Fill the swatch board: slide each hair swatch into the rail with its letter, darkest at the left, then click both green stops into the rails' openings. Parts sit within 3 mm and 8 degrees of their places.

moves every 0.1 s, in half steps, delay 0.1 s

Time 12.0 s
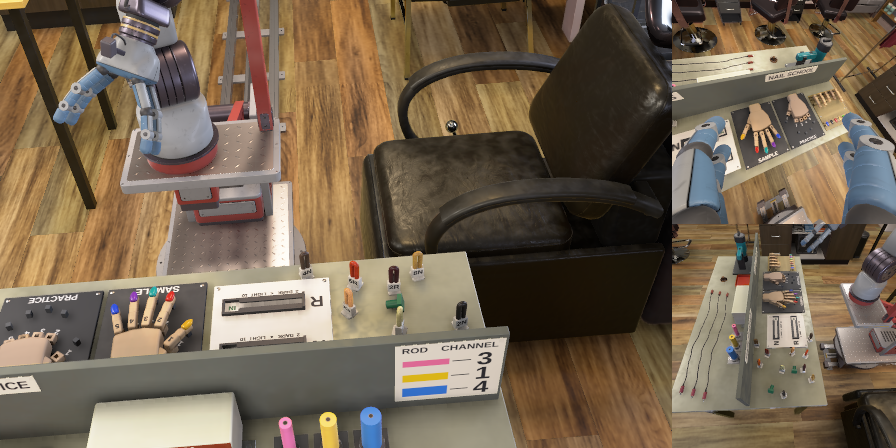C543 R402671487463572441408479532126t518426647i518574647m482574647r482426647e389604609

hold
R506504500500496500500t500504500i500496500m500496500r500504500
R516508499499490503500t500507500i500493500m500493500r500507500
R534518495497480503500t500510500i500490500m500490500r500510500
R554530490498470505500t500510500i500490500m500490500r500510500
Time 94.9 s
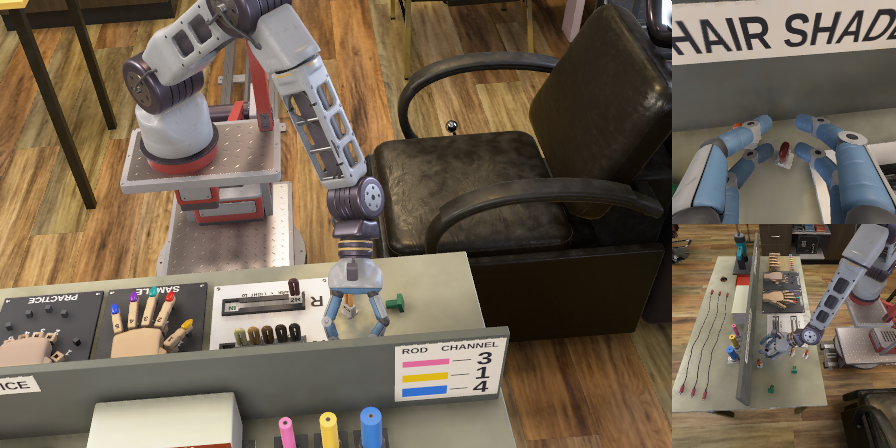C543 R496753438496563422400500505024t518480647i518520646m482520646r482480646e460636524

hold
hold
Rm500489497r500510498
Rm500488496r500511497
Rm500488497r500511497
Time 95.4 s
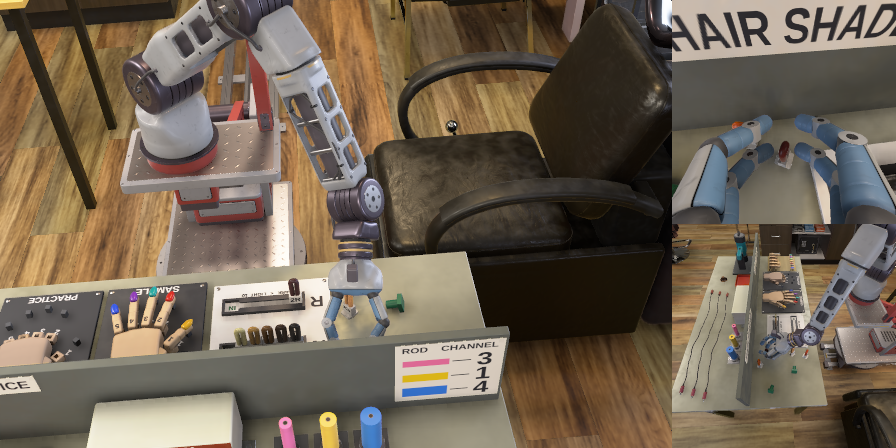C543 R496754438496563422400500505024t518480647i518520646m482519646r482481646e460637524

Rm500490497r500511497
Rm500490497r500510497
Rr500510496
Rm500490496
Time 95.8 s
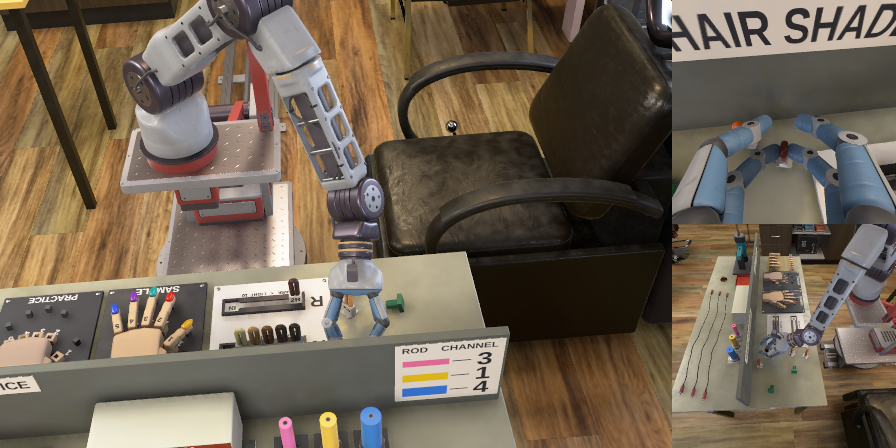C543 R496754438496563422400500505024t518480647i518520646m482510644r482490644e460637524

hold
hold
R498480501
R495460504500498500500
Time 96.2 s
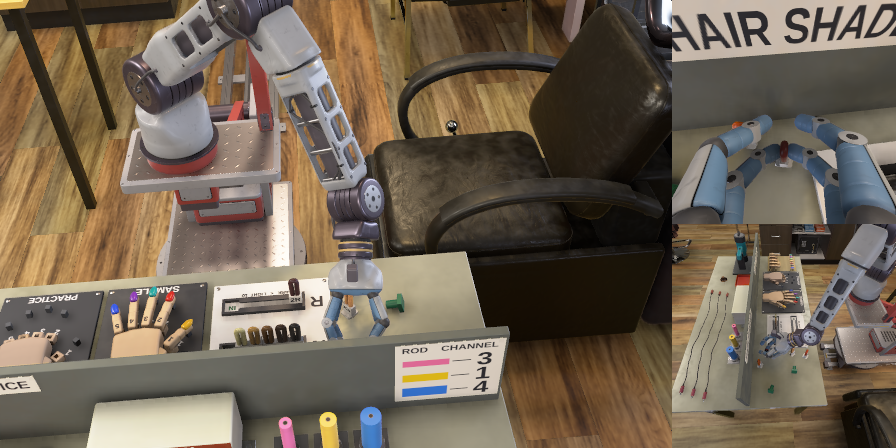C543 R496754438496563422400500505024t518480647i518520646m482509644r482490644e460637524

R481446517500490500500
R466452531500480500500
R457464536500470500500
R459480535500464500500
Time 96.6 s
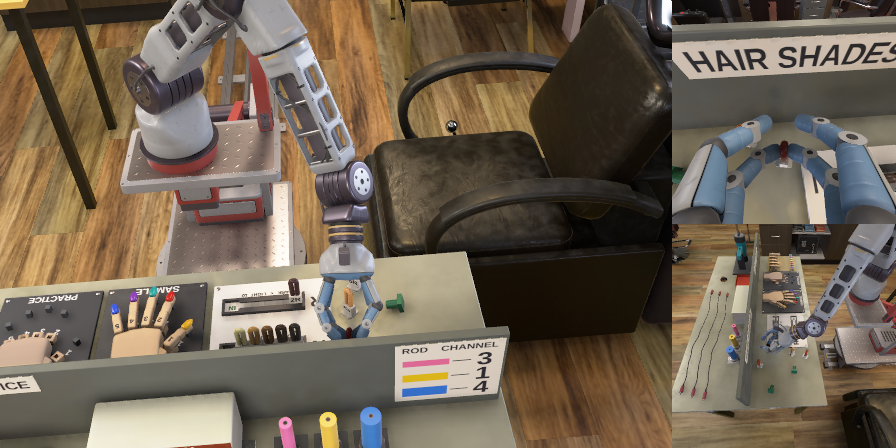C543 R493745441501563422400500498024t518480647i518520646m482509644r482490644e453628528

R461492535500460500500
R463496534502458499500
R463500534503458501500
R463500534501458502500
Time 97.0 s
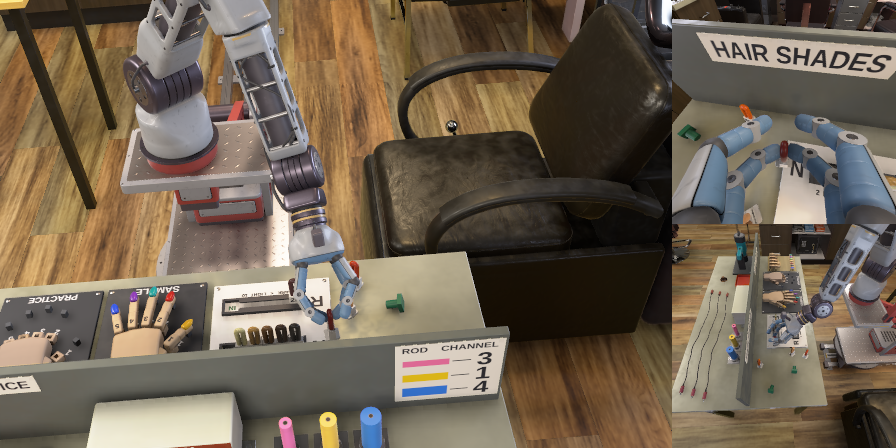C543 R486742448522562425404500472024t518480647i518520646m482509644r482490644e442620531

R463500534500458500500
R461500535500458500500
R463498534500458500500
R462500532500458500500
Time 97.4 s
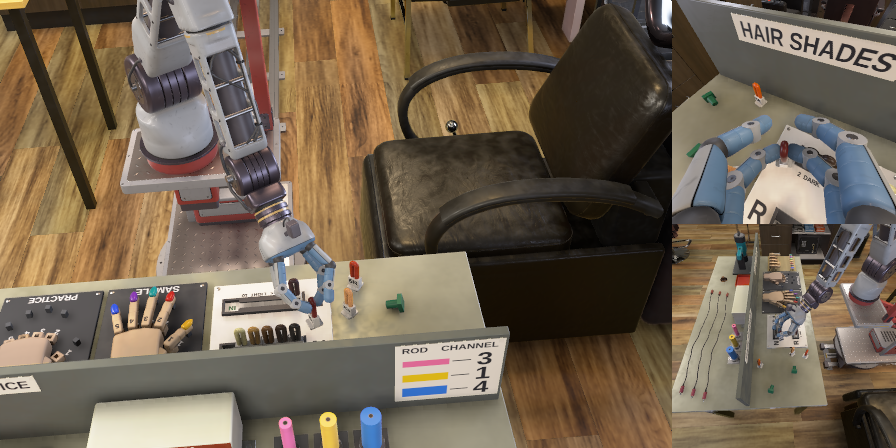C543 R478742455541563434416499446024t518480647i518520646m482509644r482490644e432617530

R462500530500458500500
R459500529502456499500
R459500527502456499500
R455500524500458500500
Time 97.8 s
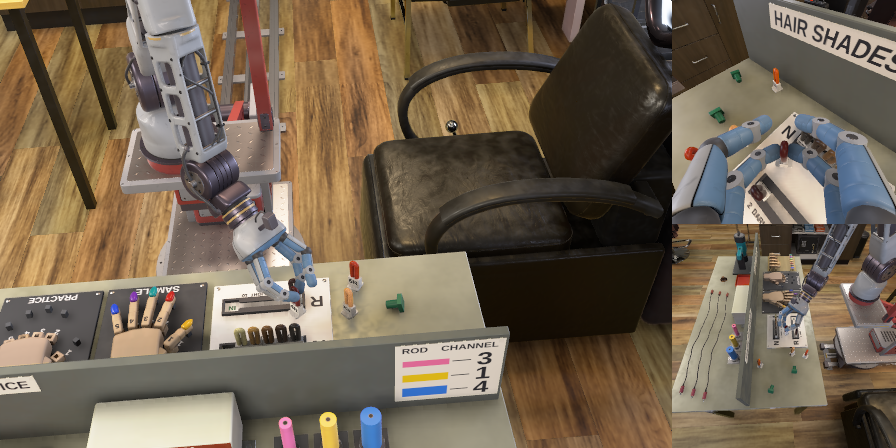C543 R471742462558563449435499424024t518480647i518520646m482509644r482490644e421615528

R455500522500458500500
R454498520500458500500
R453500518499458498500
R455500518499458498500
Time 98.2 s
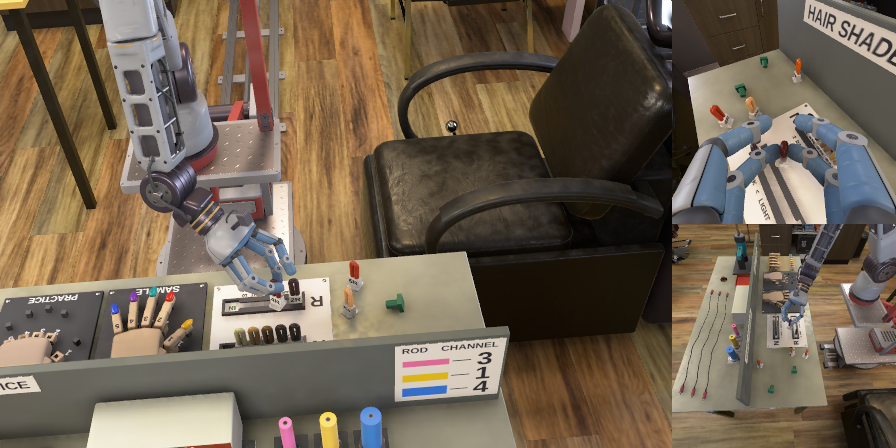C543 R461742467570563467459498409024t518480647i518520646m482509644r482490644e411615524

R454500514500458500500
R451500513500458500500
R449504511500458500500
R449508511500458500500
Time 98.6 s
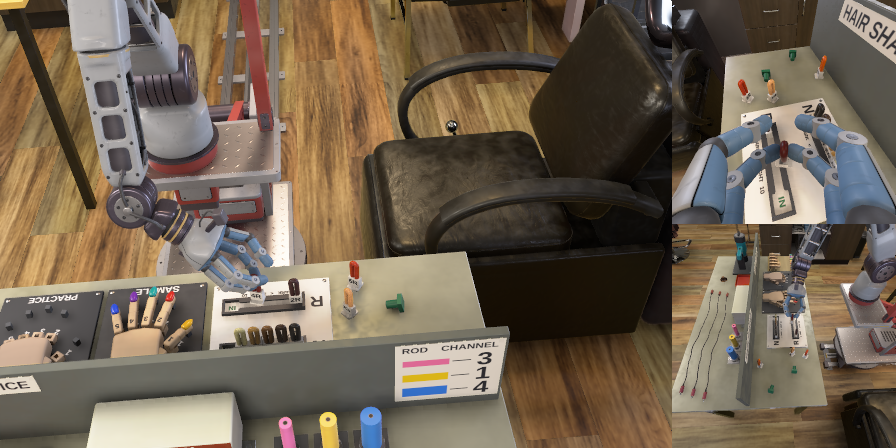C543 R452742470577562488487498401024t518480647i518520646m482509644r482490644e403618520

R448518514500464500500
R447528512500472500500
R463532509500484500500
R484530503
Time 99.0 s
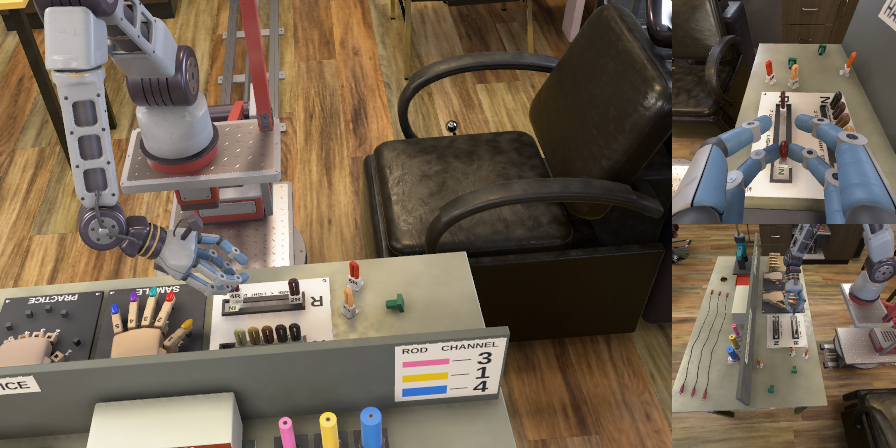C543 R441745473578562507511498401024t518480647i518520646m482509644r482490644e396623513

R499520503
hold
R500500500501498502500
hold
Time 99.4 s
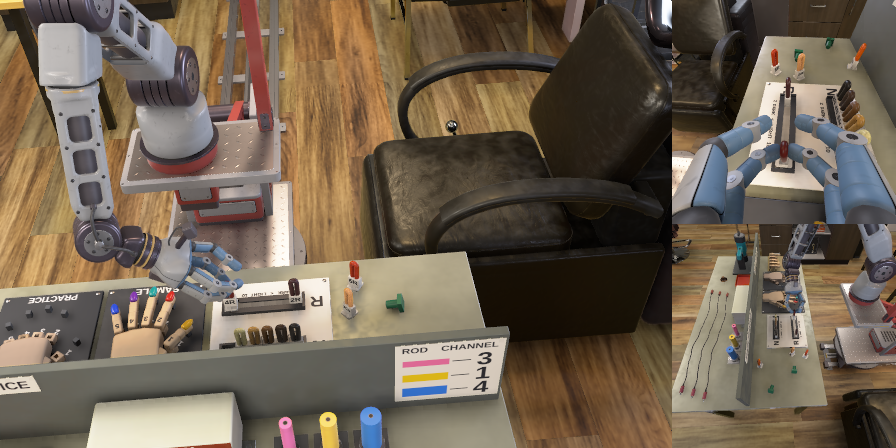C543 R439749474577563509514498401024t518480647i518520646m482509644r482490644e395625510

R500500500500500500500
hold
R500504500
R500506500
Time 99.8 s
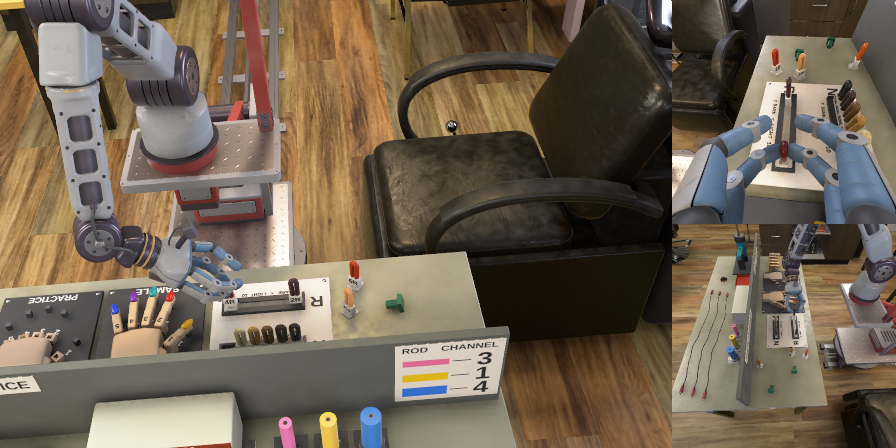C543 R439749474577563510515498401024t518480647i518520646m482509644r482490644e395625510

R500510500
R500510500
R500512500
R500510500
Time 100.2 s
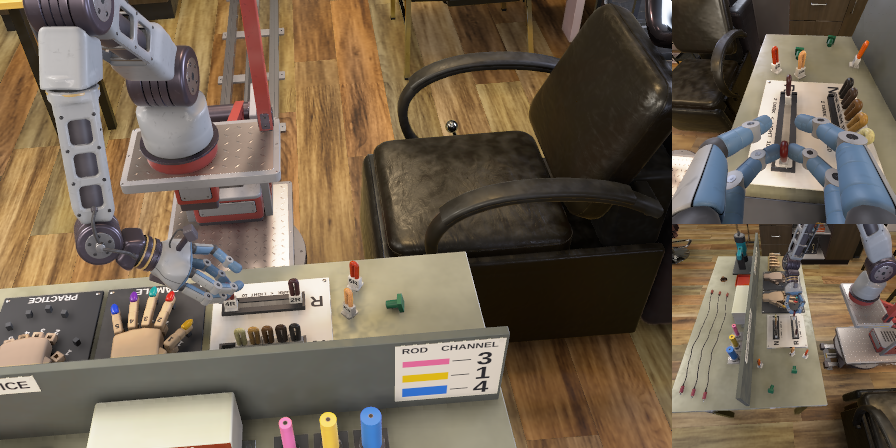C543 R439751474577563510515498401024t518480647i518520646m482509644r482490644e395627509

R500510500
R500500500
hold
hold
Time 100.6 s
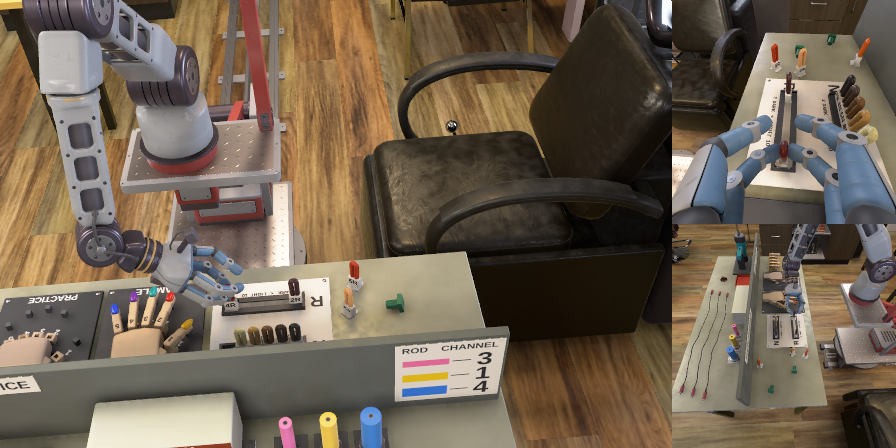C543 R439752474577563510515498401024t518480647i518520646m482509644r482490644e395627508

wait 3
Rm500492497r500507497
Rm500497499r500503499
Rm500501500r500499500
Rt500499500i500501500
Rt500498500i500502500m500501500r500499500
Rm500501500
Rt500497500i500504500m500503500r500498500
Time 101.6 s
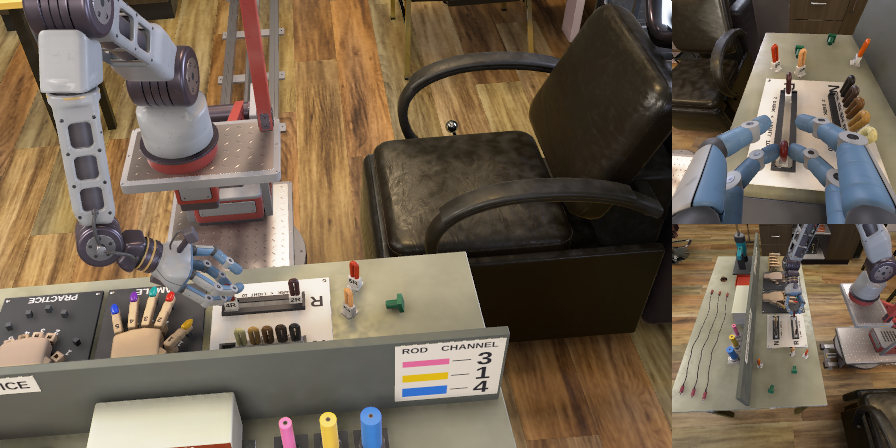C543 R439752474577563510515498401027t518478647i518521646m482511644r482488644e395627508

Rt500496500i500505500m500508501r500492501
R498500501499500498500t500497500i500504500m500511501r500490501
Rt500499500i500501500m500510502r500490502
R498500501502502499500m500507501
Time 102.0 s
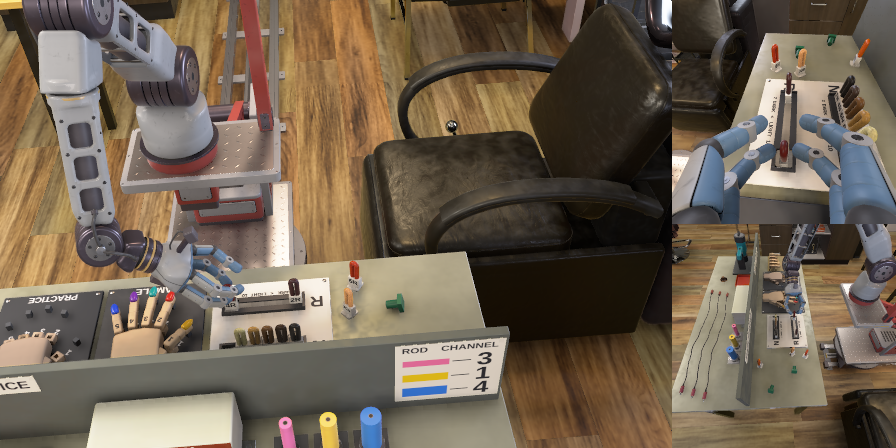C543 R439752474578562510514497401035t518475647i518525646m482519645r482481645e394627508

R493504505505510502500m500504501r500496501
R486510507508520506500
R482512508510528509500
R486514507512534511500m500501500
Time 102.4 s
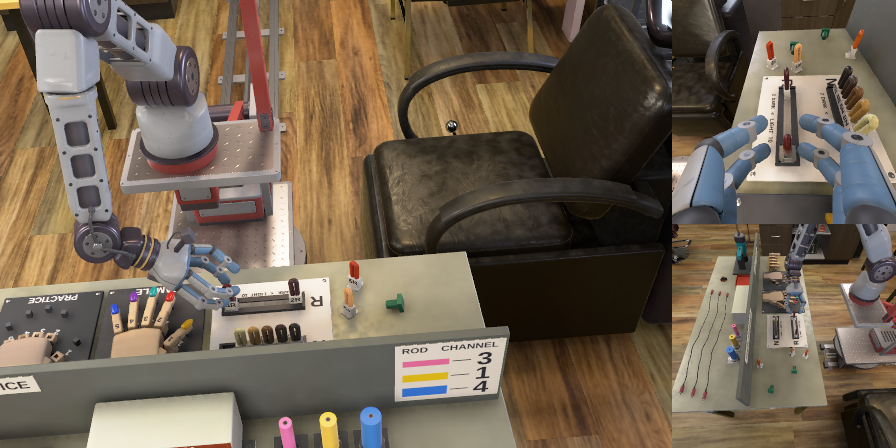C543 R437753475577564505505502400034t518475647i518525646m482524646r482476646e393627509

R490512508515538512500
R494514506515538512500
R498514507515538512500
R500514506515538512500
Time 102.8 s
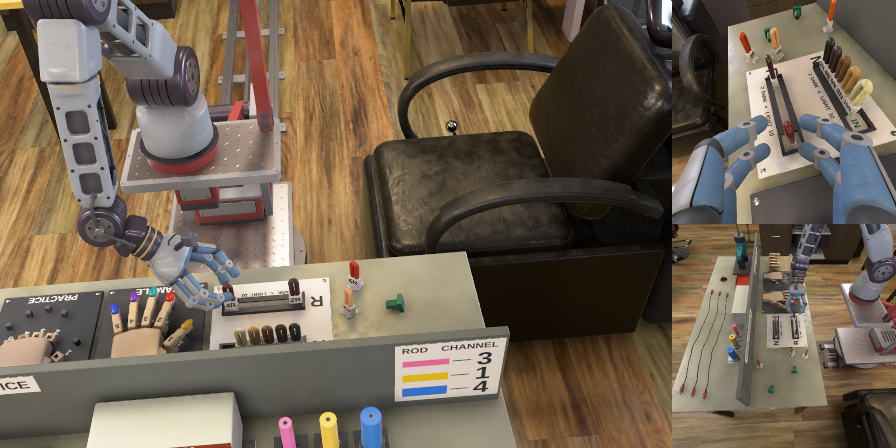C543 R435756476571570492479511403034t518475647i518525646m482525646r482476646e394624512

R504512505515538512500
R508514504513536513500
R512510504509524507500
R518504504
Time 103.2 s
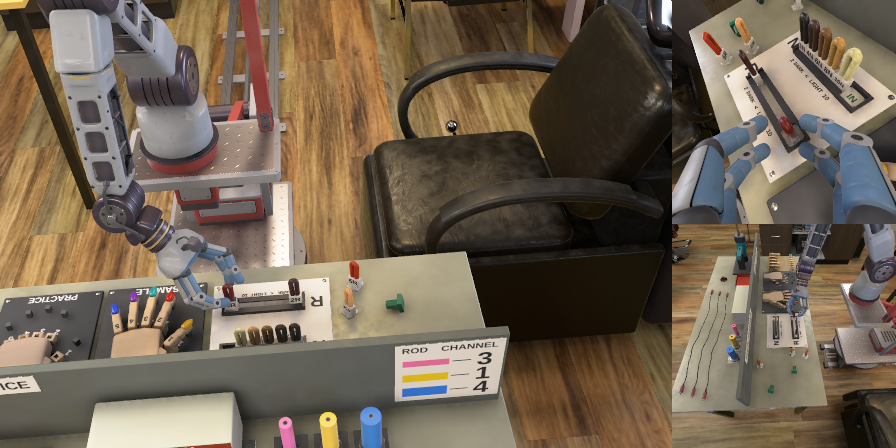C543 R436759476562576482454517413034t518475647i518525646m482525646r482476646e397621515

R530502500
R543500502
R552500503
R558500503
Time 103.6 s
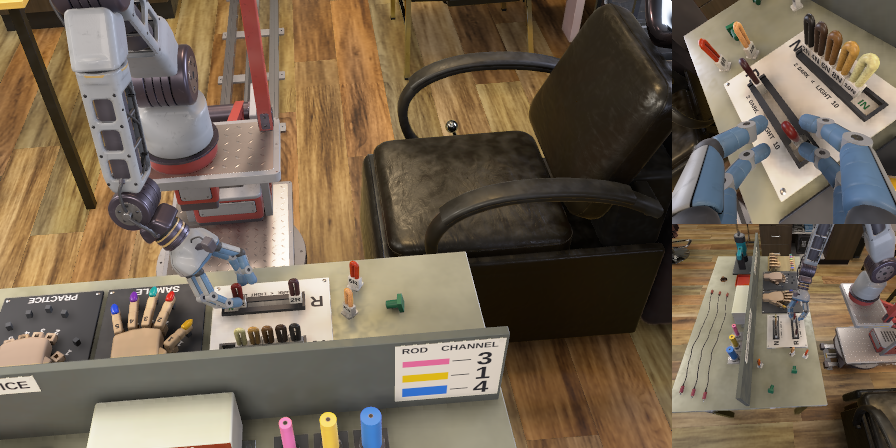C543 R442759477562576482453518414034t518475647i518525646m482525646r482476646e402621515

R563502504
R563502504
R558502503500500500500
R550500504
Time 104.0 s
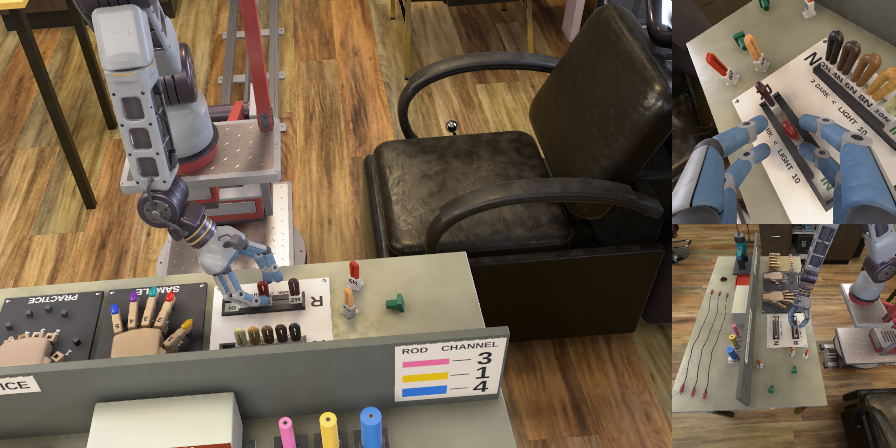C543 R455760478562576482453518414034t518475647i518525646m482525646r482476646e411621516

R539500503
R526500502
R513500500
R504500501
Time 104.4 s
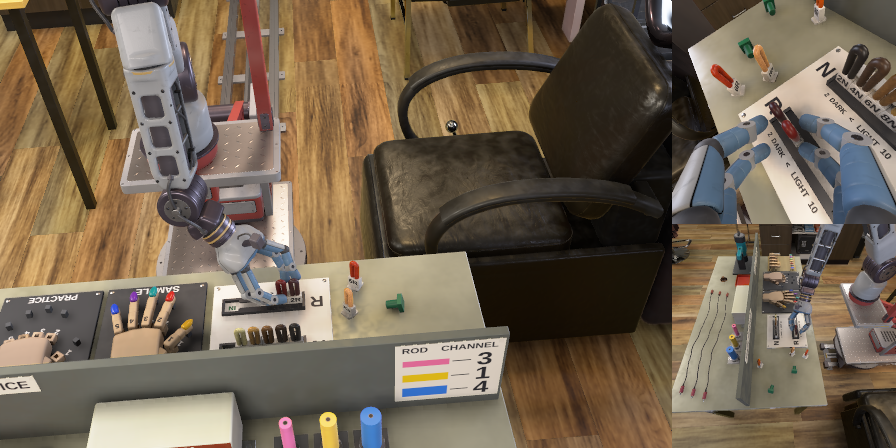C543 R462760478562577482452518414034t518475647i518525646m482526646r482476646e417621517

hold
hold
hold
R498484501t500503500i500497500m500500501r500502500
R494466500t500505500i500496500r500504500
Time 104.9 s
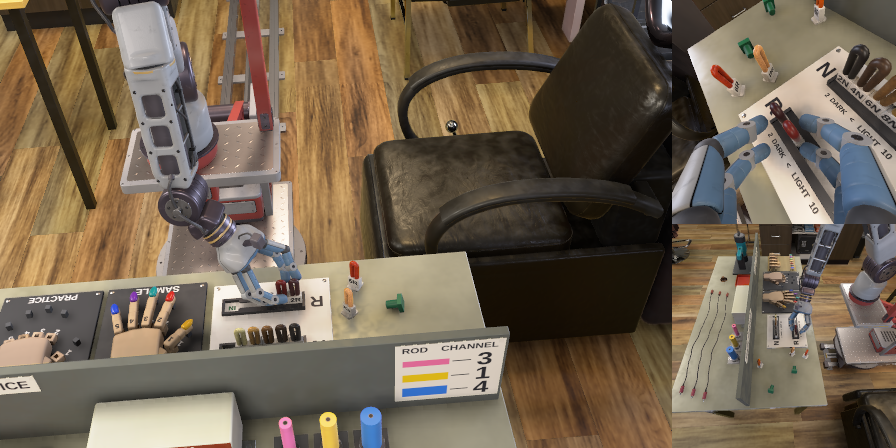C543 R462760478562577482452518414034t518475647i518525646m482526646r482476646e417621517

R494440500496500499500t500505500i500496500
R501428502493502498500t500504500i500496500m500500499r500504500
R522428509489504498500t500503499i500495499m500493498r500504499
R548446515487504498500t500509497i500487496m500483495r500513496
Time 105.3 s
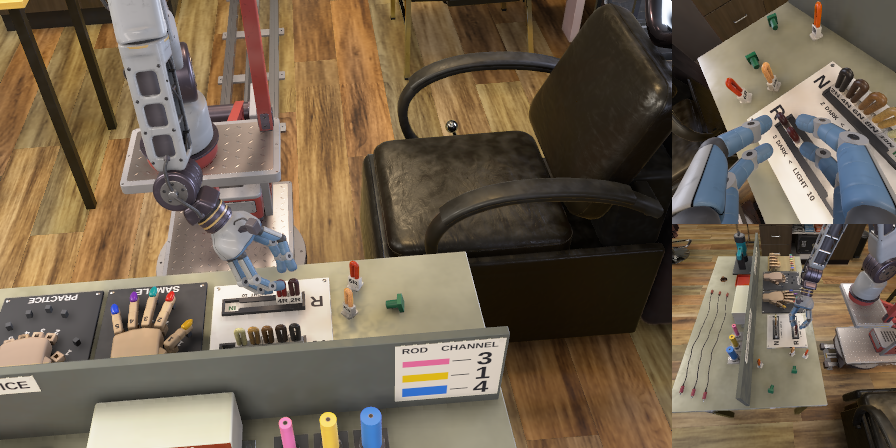C543 R462749478562576479452516414025t518480647i518521646m482526647r482479646e414614527

R574468523485504499500t500501500i500499500m500497500r500501500
R589486526484504497500t500498501m500498501
R595502529484504495500
R592508527484506495500t500498501
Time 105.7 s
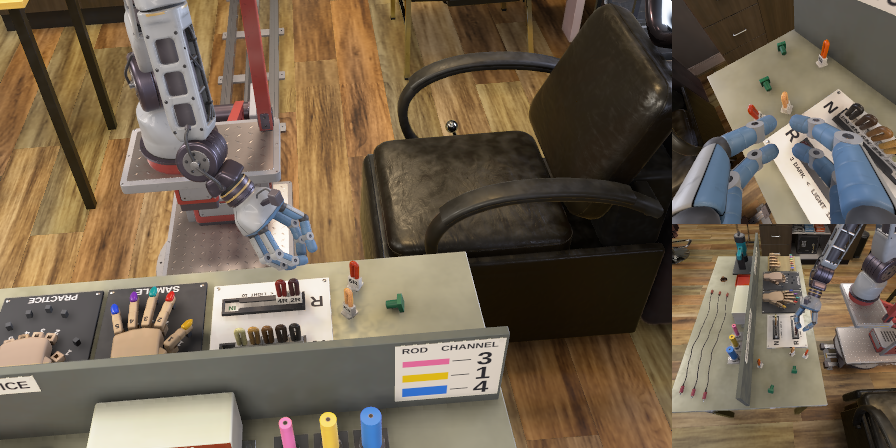C543 R475741482562572470449508414016t518484646i518516645m482518645r482484645e420610537

R581512525486506496500r500499501
R566512519489504499500
R547512513
R532508508497500499500
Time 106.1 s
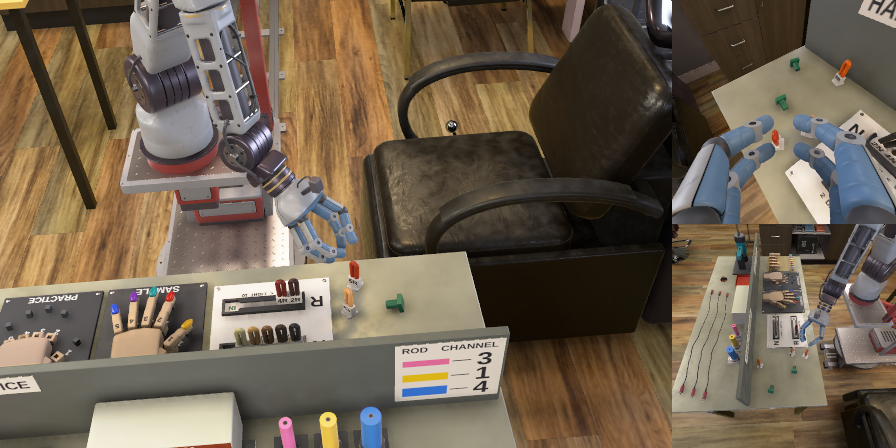C543 R492743487562568461447501415021t518482647i518518646m482519646r482481647e432613539

R516504503
hold
hold
hold
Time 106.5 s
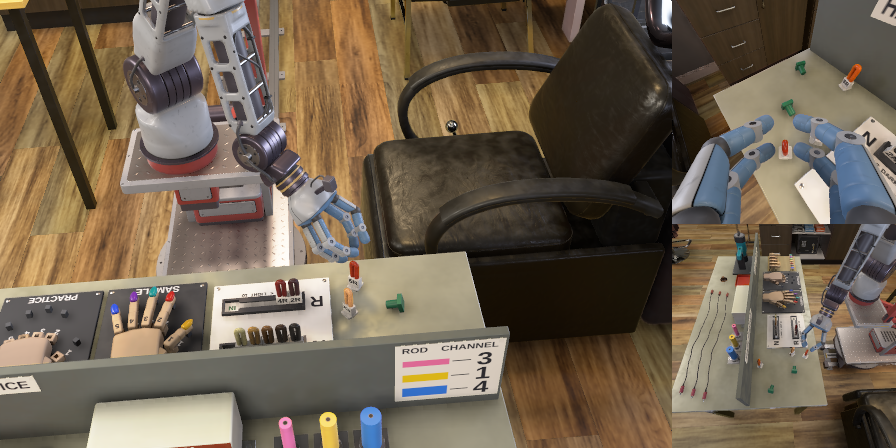C543 R496744488563567461447500415021t518482647i518518646m482519646r482481647e436614539

R503510497
R508522493
R511534490
R509538490
R506534494
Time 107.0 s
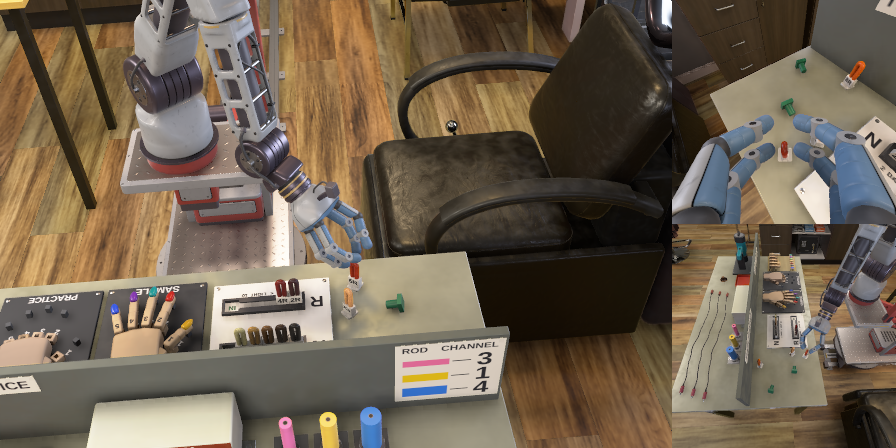C543 R497748487563567461447500415021t518482647i518518646m482519646r482481647e439616535

R503526497
hold
hold
R500500500
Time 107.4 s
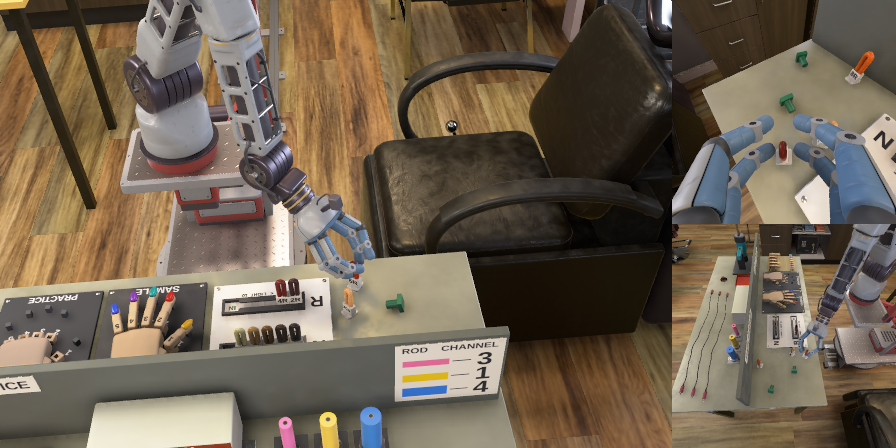C543 R498754486563567461447500415021t518482647i518518646m482519646r482481647e442621531

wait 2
Rm500488497r500513496
hold
Rm500488497r500512496
Rm500489496r500511496
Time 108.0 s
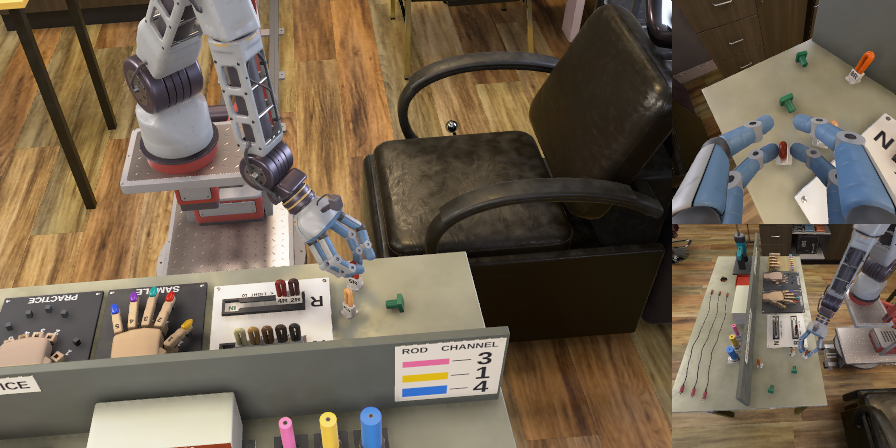C543 R498754486563567461447500415021t518482647i518518646m482512645r482489645e442621531

Rm500487494r500512494
Rm500488494
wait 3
R498480501
R492460501
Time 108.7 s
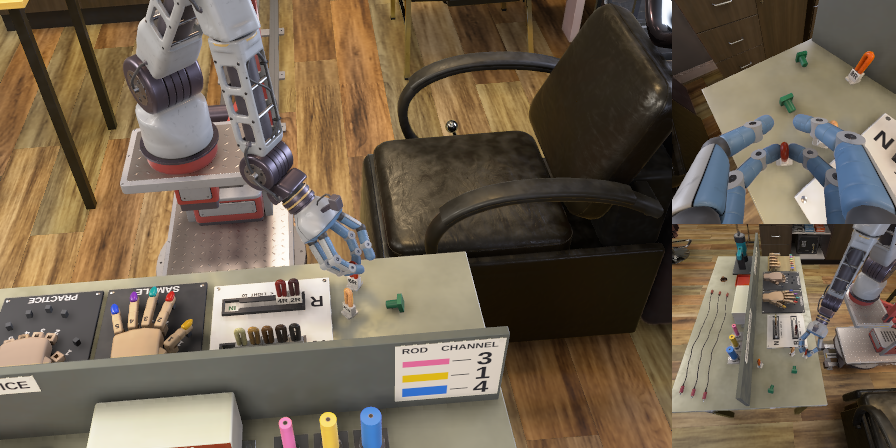C543 R498754486563567461447500415021t518482647i518518646m482510644r482491644e442621531

R468446505500494500500
R443448505500488500500
R414462509498478501500
R397480508498468501500
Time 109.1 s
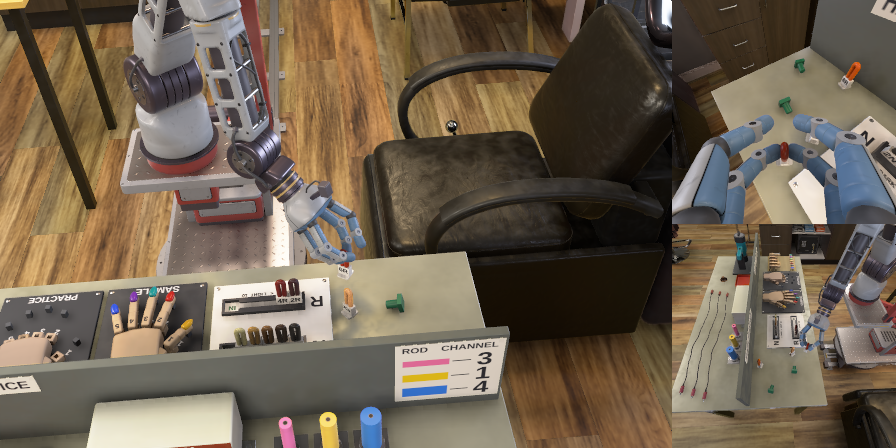C543 R492744487564567463450500413021t518482647i518518646m482510644r482491644e433614537

R387494503501464502500
R387496492501464502500
R390498477498464501500
R392500463498462501500
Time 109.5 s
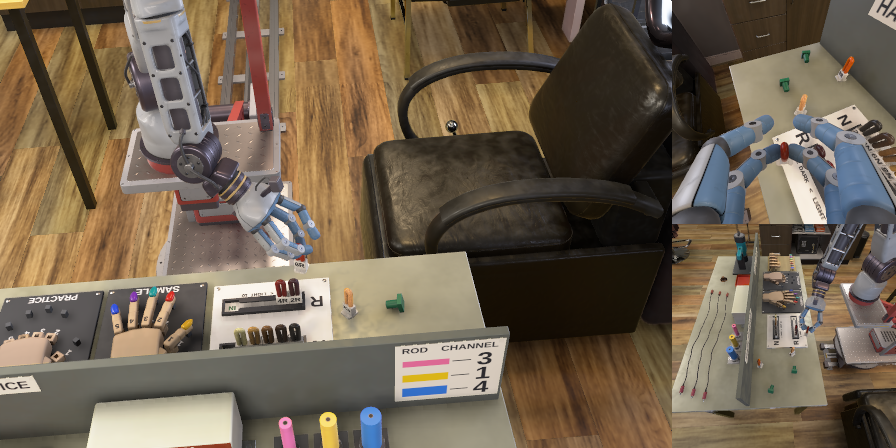C543 R471742488570568478471498404021t518482647i518518646m482510644r482491644e416611534

R394504452498462501500
R401508447499464503500
R415518451501472502500
R434530462500482500500
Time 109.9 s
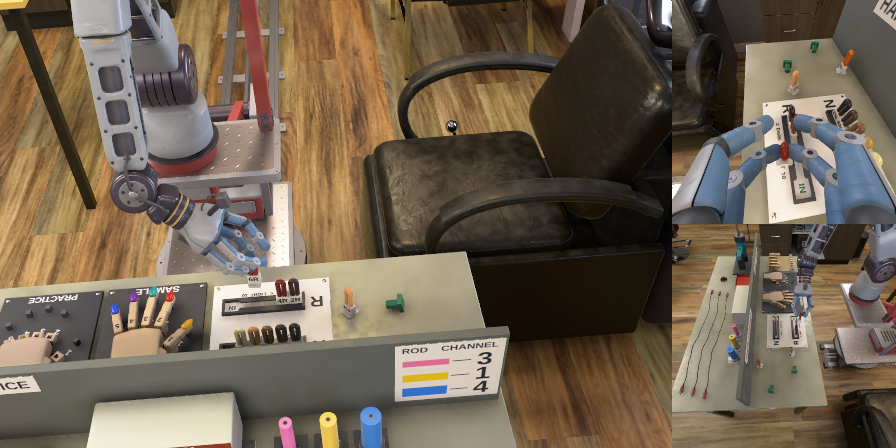C543 R449742479573568495496497400021t518482647i518518646m482510644r482491644e402615524

R461536478500490500500
R484532491
R497518499
R500508500
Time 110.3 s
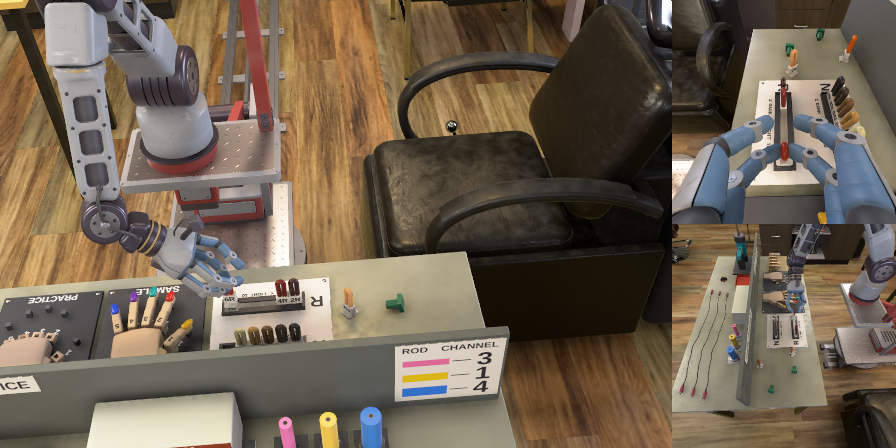C543 R440748474573568502505497400021t518482647i518518646m482510644r482491644e397621515

hold
hold
hold
R501502497
R501506497
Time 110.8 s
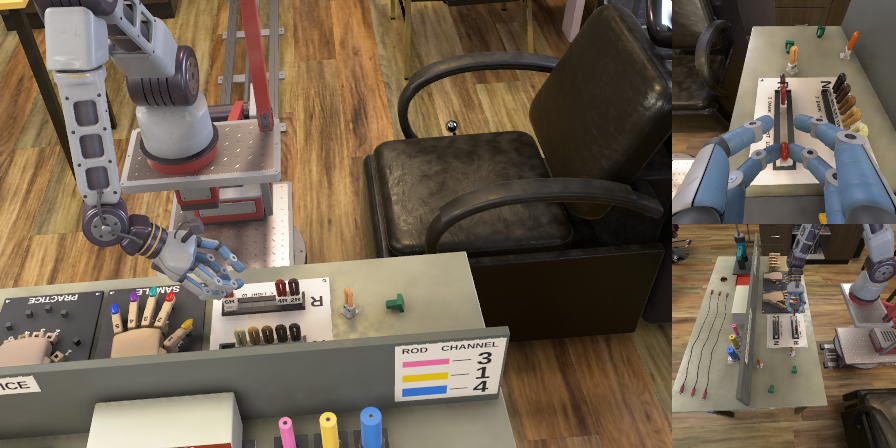C543 R440749474573568501505497400021t518482647i518518646m482510644r482491644e397622515

R502510499
R500510500
R500512500
R500510500
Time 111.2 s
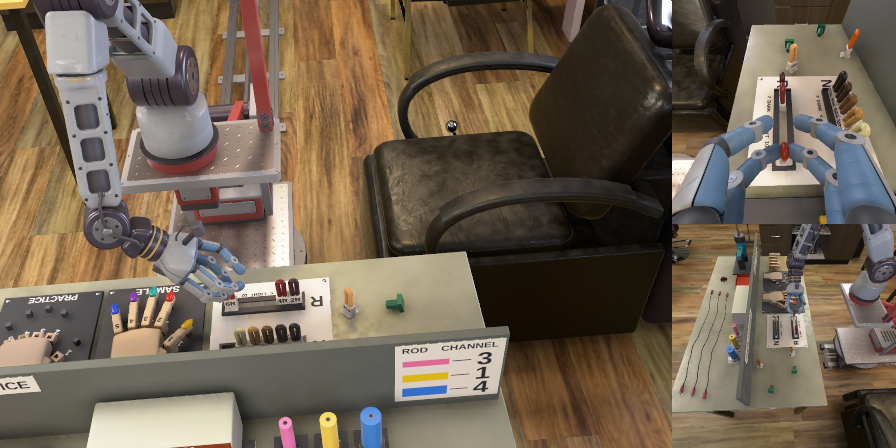C543 R440751474573568501505497400021t518482647i518518646m482510644r482491644e397623513

R500510500
R500500500
hold
hold
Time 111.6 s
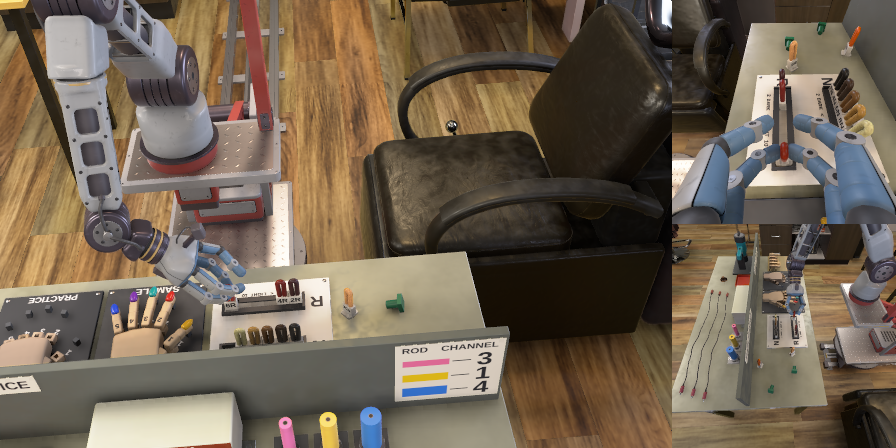C543 R440752474573568501505497400021t518482647i518518646m482509644r482490644e397623512

R500500500
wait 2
Rm500492497r500508497
Rm500498499r500502499
Rm500501500r500499500
Rt500499500i500501500
Rt500498500i500502500m500501500
